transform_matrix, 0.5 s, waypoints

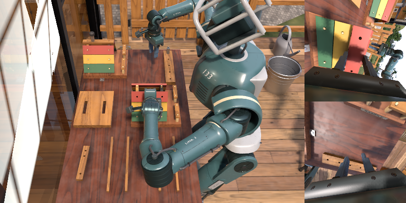R 301 -429 107, 0 0 -100, 52 -86 0, 38. L 323 -60 147, 1 -85 -53, 0 -53 85, 45. Base. Camera 338 874 1098, -2 -69 -72, -100 1 2
right matrix: 0.857 0.516 0.004 0.301 0.516 -0.857 -0.002 -0.429 0.002 0.004 -1.000 0.107; gripper: 0.038
left matrix: 1.000 0.004 0.013 0.323 0.013 -0.532 -0.846 -0.060 0.004 0.847 -0.532 0.147; gripper: 0.045
base: 0.000 0.000 0.000

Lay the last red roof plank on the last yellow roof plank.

right matrix: 0.857 0.516 0.004 0.301 0.516 -0.857 -0.002 -0.429 0.003 0.004 -1.000 0.106
left matrix: 1.000 0.003 0.013 0.325 0.013 -0.532 -0.847 -0.065 0.005 0.847 -0.532 0.144; gripper: 0.035
